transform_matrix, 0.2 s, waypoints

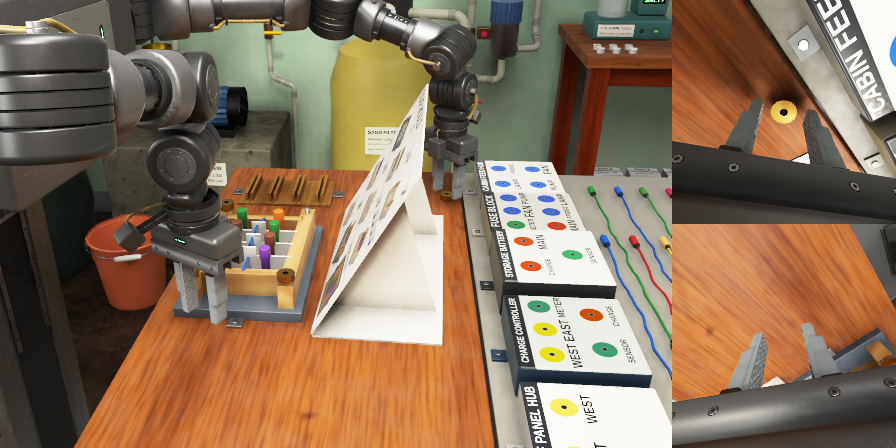R 397 -199 122, 0 0 -100, -94 33 0, 38. L 632 447 27, 0 0 -100, 77 -64 0, 44. Base. Camera 761 -886 624, -24 86 -45, 97 26 -2
right matrix: -0.332 -0.943 0.001 0.397 -0.943 0.332 0.005 -0.199 -0.005 0.001 -1.000 0.122; gripper: 0.038
left matrix: 0.642 0.767 0.001 0.632 0.767 -0.642 0.000 0.447 0.001 0.001 -1.000 0.027; gripper: 0.044
base: 0.000 0.000 0.000

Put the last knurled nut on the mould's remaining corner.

right matrix: -0.332 -0.943 0.001 0.397 -0.943 0.332 0.005 -0.198 -0.005 0.001 -1.000 0.122
left matrix: 0.642 0.767 0.001 0.632 0.767 -0.642 0.000 0.448 0.001 0.001 -1.000 0.015
